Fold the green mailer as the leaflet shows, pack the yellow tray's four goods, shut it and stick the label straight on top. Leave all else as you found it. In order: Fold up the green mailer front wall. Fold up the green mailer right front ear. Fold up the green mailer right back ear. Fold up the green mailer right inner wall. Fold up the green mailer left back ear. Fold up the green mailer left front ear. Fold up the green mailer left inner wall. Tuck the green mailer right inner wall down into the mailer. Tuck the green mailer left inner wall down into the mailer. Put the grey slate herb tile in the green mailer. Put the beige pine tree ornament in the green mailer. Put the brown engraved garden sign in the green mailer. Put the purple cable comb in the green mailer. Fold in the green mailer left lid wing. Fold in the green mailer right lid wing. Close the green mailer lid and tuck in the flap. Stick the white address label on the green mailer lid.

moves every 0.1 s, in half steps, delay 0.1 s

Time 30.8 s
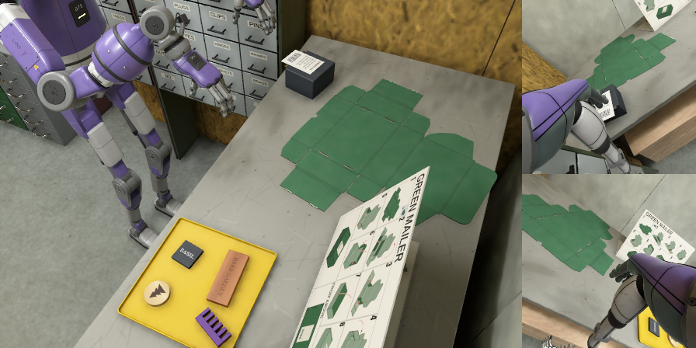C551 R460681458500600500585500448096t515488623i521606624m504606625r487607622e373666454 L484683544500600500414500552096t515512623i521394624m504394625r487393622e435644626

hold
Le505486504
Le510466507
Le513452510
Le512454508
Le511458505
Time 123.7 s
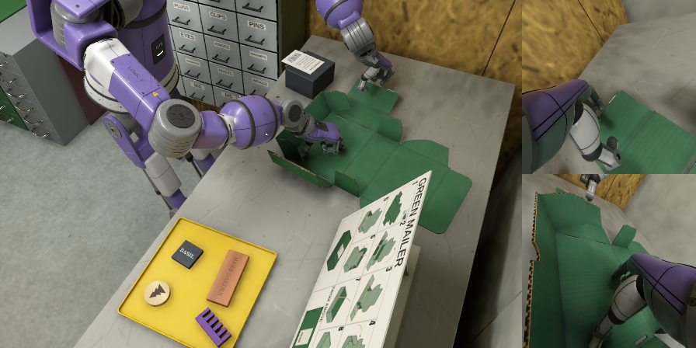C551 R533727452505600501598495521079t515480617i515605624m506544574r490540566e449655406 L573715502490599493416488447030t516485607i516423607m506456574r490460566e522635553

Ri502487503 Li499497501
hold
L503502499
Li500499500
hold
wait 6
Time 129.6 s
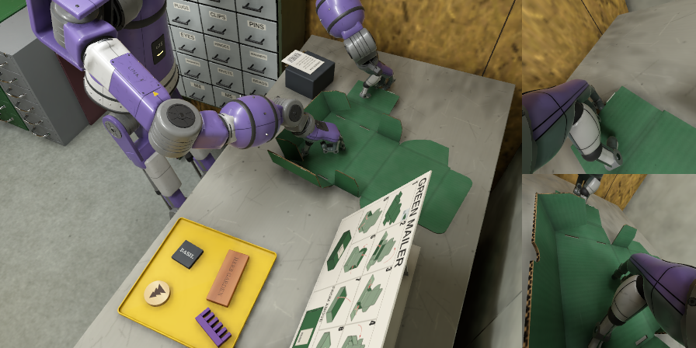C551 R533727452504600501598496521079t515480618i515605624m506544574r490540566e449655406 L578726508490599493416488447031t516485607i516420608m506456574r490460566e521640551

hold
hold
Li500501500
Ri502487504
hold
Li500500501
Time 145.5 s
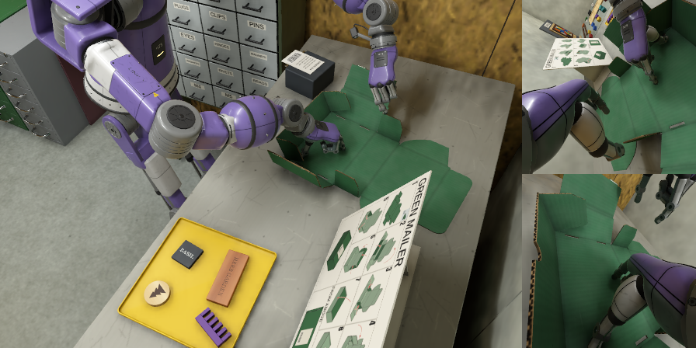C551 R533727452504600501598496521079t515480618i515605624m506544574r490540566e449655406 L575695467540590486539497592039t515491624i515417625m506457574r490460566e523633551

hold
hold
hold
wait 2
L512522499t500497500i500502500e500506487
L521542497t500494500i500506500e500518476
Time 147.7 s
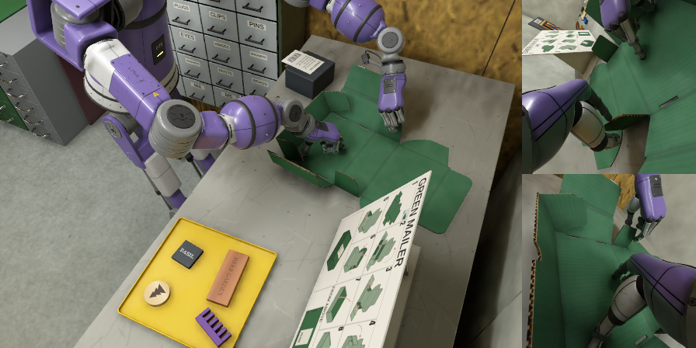C551 R533727452504600501598496521079t515480618i515605624m506544574r490540566e449655406 L584715465540590485540497592013t515474624i515435625m506457574r490460566e521646532

Lt500495500i500503500
Lt500495500i500504500
Lt500495500i500504500
Lt500496500i500504500
Lt500496500i500504500
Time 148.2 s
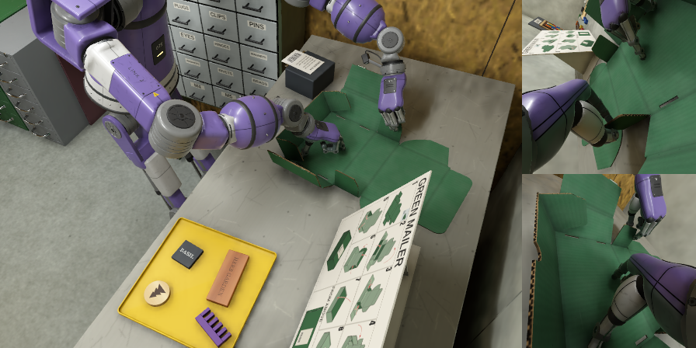C551 R533727452504600501598496521079t515480618i515605624m506544574r490540566e449655406 L584715465540590485540497592002t515466624i516440625m506457574r490460566e521646533

Lt500496500i501504500
Lt500495500i501504500
Lt500495500i501504500
Lt500495500i500504500
Ri502487503 Lt501493497i501507497m500500499
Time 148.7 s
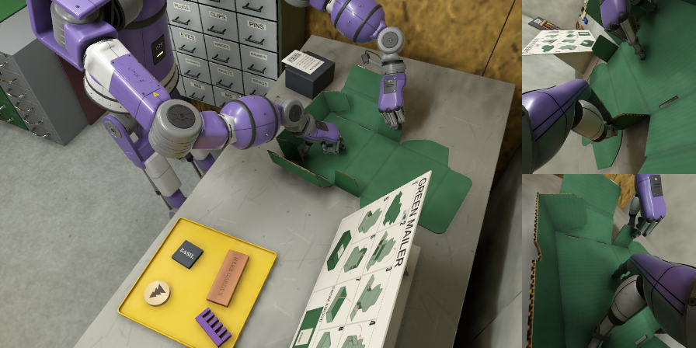C551 R533727452504600501598496521079t515480618i515605624m506544574r490540566e449655406 L584715465540590485540497592000t515461625i517445626m506457574r490460566e521646533

Lt502479490i503521490m500500497r500500498
Ri502486504 Lt505467481i507532480r500500497
L500502500t505464480i506534478m500500497r500500497
L489492504502500501500m500500497r500500497
L475480511503500503500m500500497r500500497
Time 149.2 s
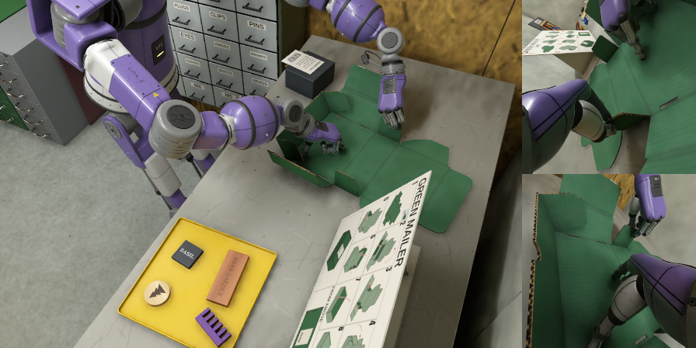C551 R533727452504600501598496521079t515480618i516605624m506544574r490540566e449655406 L583715465540590485540497592000t514459624i517447625m506457571r490460563e521646533

Ri501487503 L468478518505500504500i507533479m500500497r500500497
L465484524506500507500m500500497r500500497
L463490527505500509500e503472547
L463494529505500509500t507466480m500500497r500499498
L462502531506502507500
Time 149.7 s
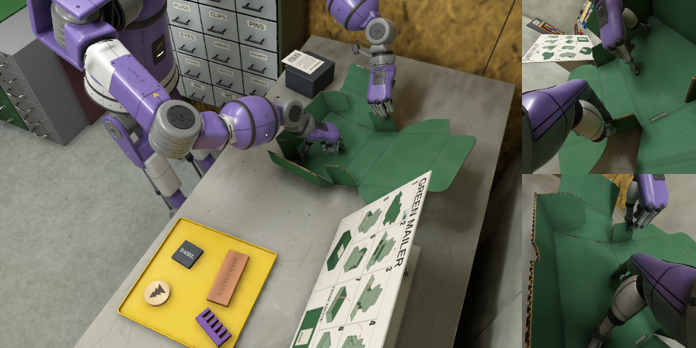C551 R533727452504600501598495521079t515480618i517604624m506544574r490540566e449655406 L575710470537592488540496592000t513458624i517447625m507457566r490460558e522641546

L462510531506502507500
Ri500487503 L462520531507500510500t509466480m500499498r500499499
L463528527507500510500
Ri499487503 L470534523
L478538519506502507500r500499499
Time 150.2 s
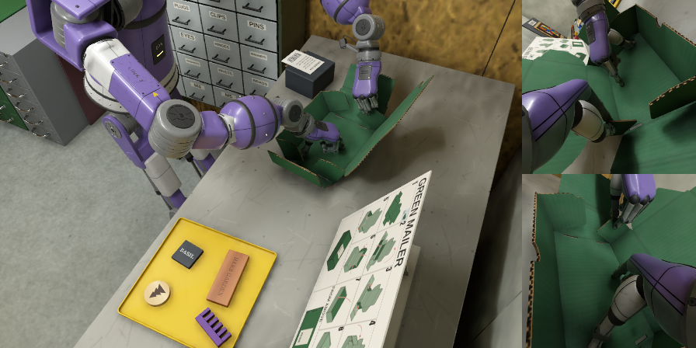C551 R533727453504600501598495521079t515480618i516604624m506544574r490540566e449655406 L565713477533594491540495592000t512458623i517447625m507455563r490458557e521638555

L486540516
L493542510
L498542505
L500542504t507465480
L500540504
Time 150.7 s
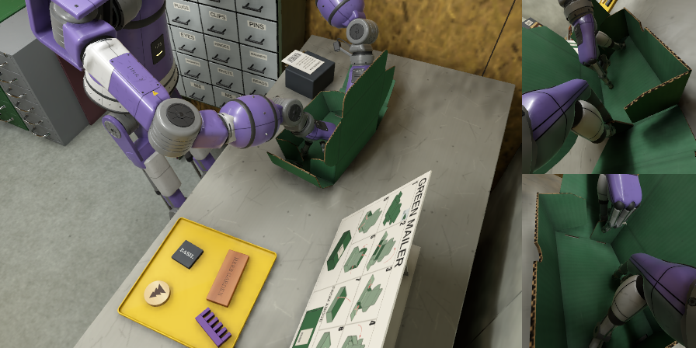C551 R533727453504600501598496521079t514481618i515605624m506544574r490540566e449655406 L562717480531595492540495591000t512459623i517449624m507455563r490457556e520640558

R490542493
hold
R491542491 L503536503
hold
hold
Ri502486503
hold
Ri502486504
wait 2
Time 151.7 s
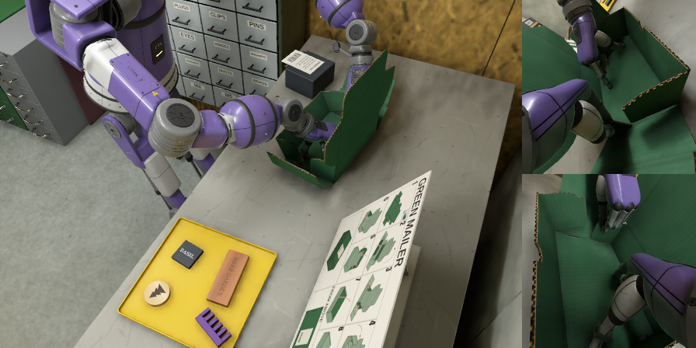C551 R533727453504600501598496521079t514481618i515606624m506544574r490540566e450655406 L562718480531595492540495591000t511459623i517449624m507455563r490457556e520641558

hold
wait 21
R491520496
R493494497
R495458498
R497424497t501501502i500490502e502452477
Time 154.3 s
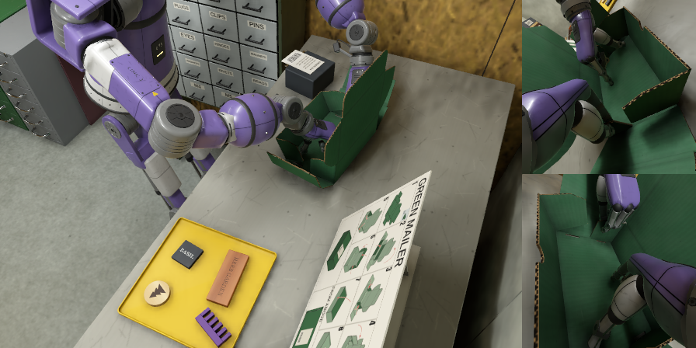C551 R531725452501600500598499520071t517484620i516597626m506544574r490540566e449655405 L562718480531595492540495591000t511459623i517449624m507455563r490457556e520641558

R492404494499510502500t498503502i499506498e496444470
R481406489501518503500t498503502i499512497e488452468
R468408483501528503500i499512497e480460467
R460414477501534503500e477462468
R452424471502538501500e471468467
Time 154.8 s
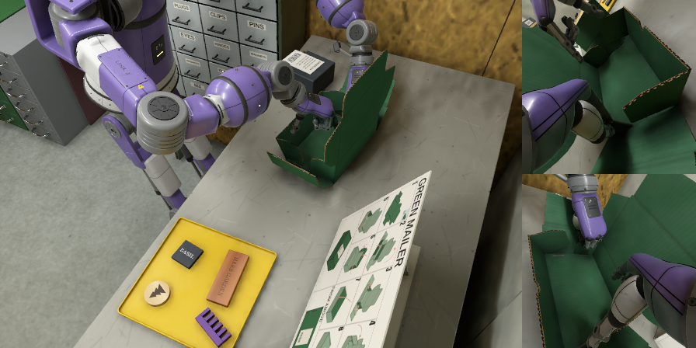C551 R525700450501600500600499505071t515488623i515604624m506544574r490540566e447643397 L562718480531595492540495591000t511459623i517449624m507455563r490457556e520641558

R448442470502538501500i500501500e468478470
R455466473505538498500e469492477
R466486478509538495500
R470500480510536493500
R471504478508536493500
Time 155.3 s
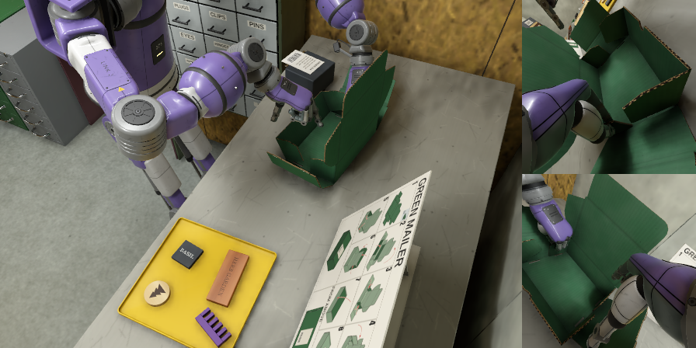C551 R513688443506600504596496471071t515488623i515604624m506544574r490540566e439639390 L562718480531595492540495591000t511459623i517449624m507455563r490457556e520641558

R469508477508536493500
R466510478508536493500
R466512478510536493500
R466512478510536493500e477516492
R466512478508536493500e477514492
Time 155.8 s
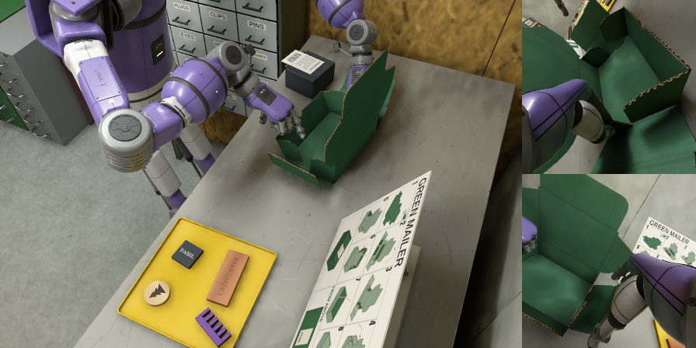C551 R503689438516598508580492441071t515488623i515604624m506544574r490540566e431644388 L562718480531595492540495591000t511459623i517449624m507455563r490457556e520641558

R466510478508536493500
R466510478509536491500
R468512479509536491500
R472516480508538493500
R480526486508536493500
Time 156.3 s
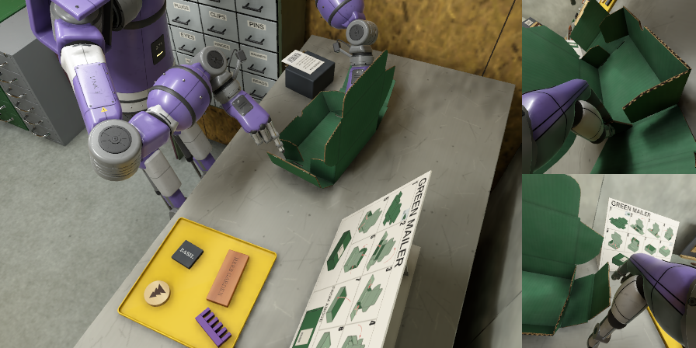C551 R494691433528596509556491417071t515488623i515604624m506544574r490540566e425649387 L562718480531595492540495591000t511459623i517449624m507455563r490457556e520641558

R493558501509528489500e493540515
R508590512508520486500e494552523
R518606519507516485500e498562532
R520606523507514485500e500562538
R517568516505508489500
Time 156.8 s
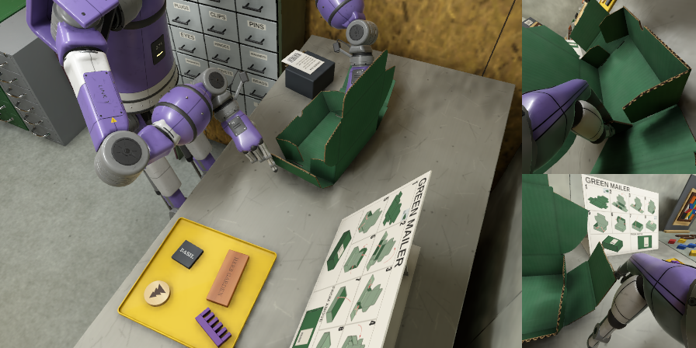C551 R494710434541591508535493407071t515488623i515604624m506544574r490540566e423661392 L562718480531595492540495591000t511459623i517449624m507455563r490457556e520641558

R509524504
R504506500500500500500
hold
hold
hold
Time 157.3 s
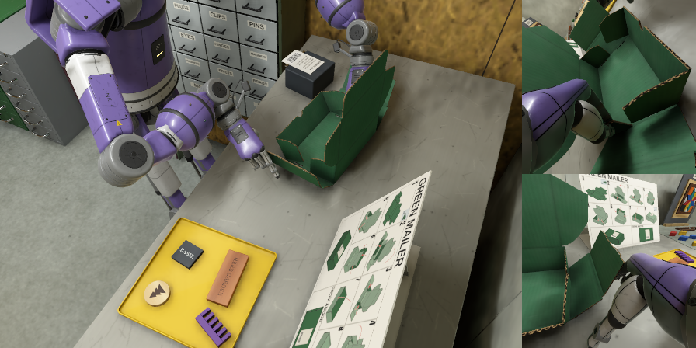C551 R495715436544589508533493406071t515488623i515604624m506544574r490540566e423666395 L562718480531595492540495591000t511459623i517449624m507455563r490457556e520641558

hold
R507502499
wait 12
L500526504
L500520504
L500520504
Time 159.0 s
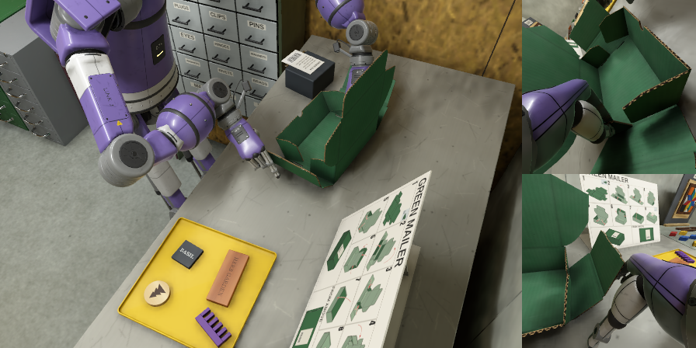C551 R495715436544589508533493406071t515488623i515604624m506544574r490540566e423666395 L562718480531595492540495591000t511459623i517449624m507455563r490457556e520641558

hold
L500520504
R503502499
hold
L500514504e502496495
L501508507
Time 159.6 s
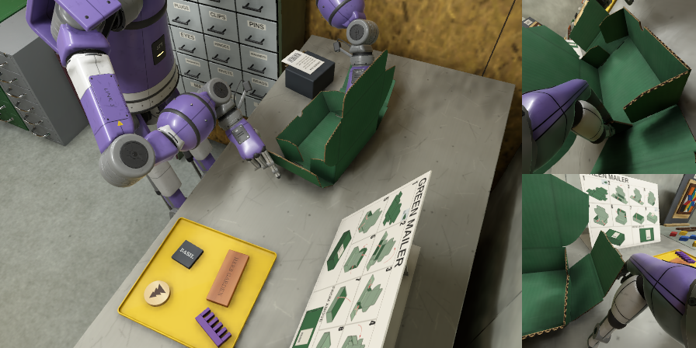C551 R496715436544589508533493406071t515488623i515604624m506544574r490540566e423666395 L562718480531595492540494591000t511459623i517449624m507455563r490457556e520641558

L503508508
L504508511
L502514510
L499520506
L498526505
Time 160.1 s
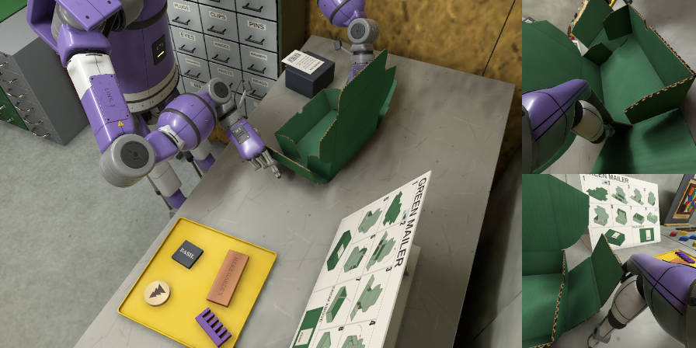C551 R496715436544589508533493406071t515488623i515604624m506544574r490540566e423666395 L563718481531595492541494591000t511459623i517449624m507455563r490457556e520640559

L497532507
L497532507
hold
hold
hold
R507500519499514502500 L497534507
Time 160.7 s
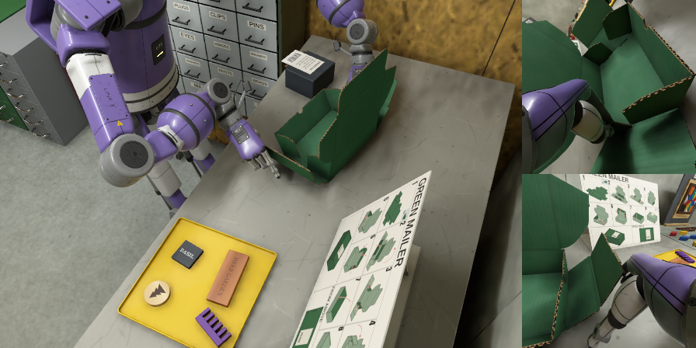C551 R495715436544589508533493406071t515488623i515604624m506544574r490540566e423666395 L562718481531595492540495591000t510459623i517449624m507455563r490457556e520640559

R509498537498526504500 L497536507
R515498544497532507500e568526564 L497538507
R522498534498534510500e594482549
R531498519497532512500e609440536 L497536507
R537498501495526511500e593432527
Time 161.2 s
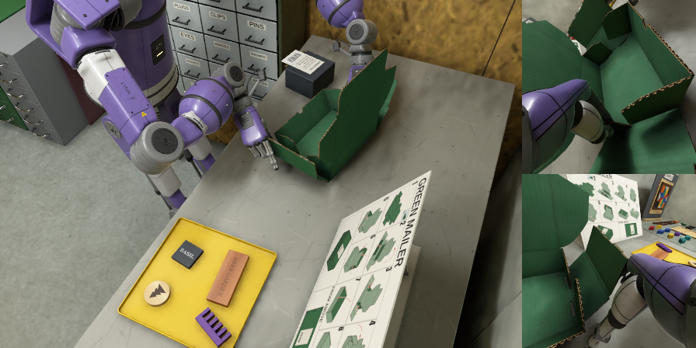C551 R498715444540592497510492401071t515488623i515604624m506544574r490540566e437669406 L562718481531595492540495592000t509459623i517449624m507455563r490457556e520640559

R541498488496516509500i500502499e556452517
R541500482496506509500e530474511
R540492494492498512500i500503499
R539484516489492515500
R538478533486490516500e552464541
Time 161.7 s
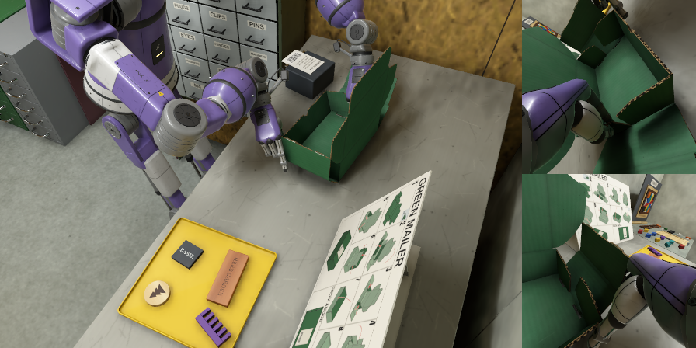C551 R506713441532594488501487401072t515487623i515605624m506544574r490540566e451658410 L563718482532594492539494592000t509460623i517450623m507455563r490457556e520640559

R537480539486488516500i501501499e558452546
R532490532e542464537 Li506527483
hold
Ri501500500m499498500
hold
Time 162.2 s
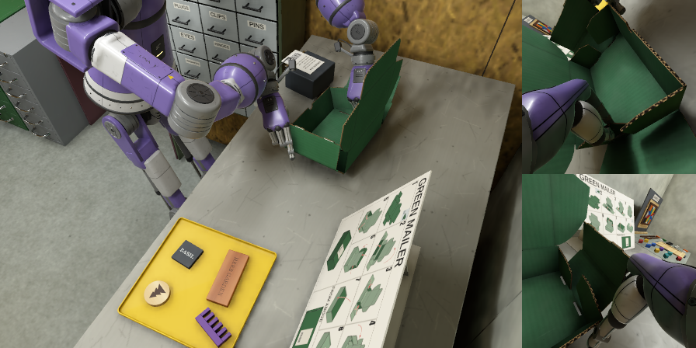C551 R509709445528595484505482402072t515487623i515605624m507544574r490540566e459651416 L564719482533594492539494592000t508465624i518453623m507455563r490457556e520641559

R513506510
R504508506i501502499m499499499
R495510498e503494499
R486510492495496506500i501503499m500499498e501490494
R480504486e497490488
R471498478i500504498e492484479
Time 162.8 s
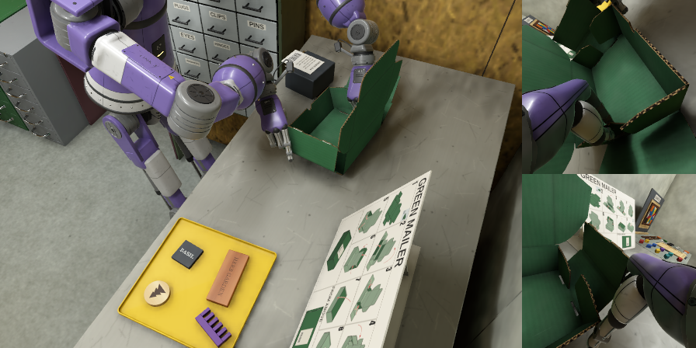C551 R507710444527595484507481402071t515487623i516604624m506543574r490540566e459650414 L564719482532594492539494592000t508464624i518453623m507455563r490457556e520640559

R466494473m500501501e489478471
R466488469e486472467
R466484469501498503500i499502499e483470466
R476482471501486503500e479464460
R488486479502472505500e476462461
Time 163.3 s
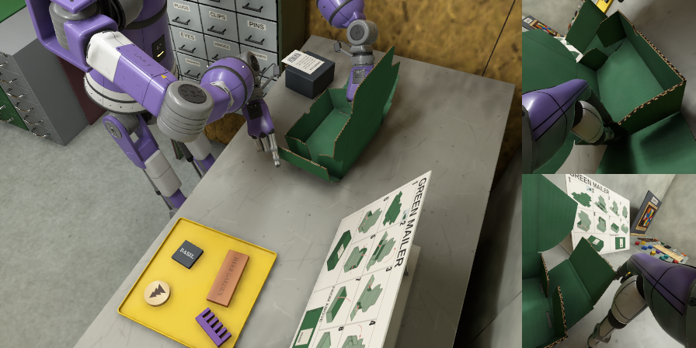C551 R498707437526595483508480402071t515487623i516603624m506543574r490540566e455644406 L563719482532594492539494592000t508463624i517453623m507455563r490457556e520640559

R493486481501464507500i500503499
R493484481503462508500
R494482480504462506500
R496480480504462506500
R496482480502462505500e455452460
